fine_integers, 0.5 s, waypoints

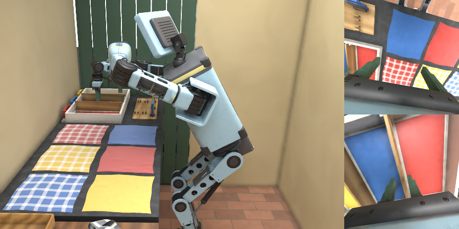R 625 -331 897, 1 0 -100, 0 100 0, 31. L 431 -30 1066, 0 0 -100, 0 100 0, 110. Base. Camera 201 1653 1569, -2 -93 -36, -100 1 3
62518,-33057,89749,69,31286,-50,3142,43121,-3010,106601,25,-31413,3,11000,0,0,0

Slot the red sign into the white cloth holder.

58198,-35690,94067,63,30599,0,4843,43111,-3014,106603,24,-31410,4,11000,3,2,0
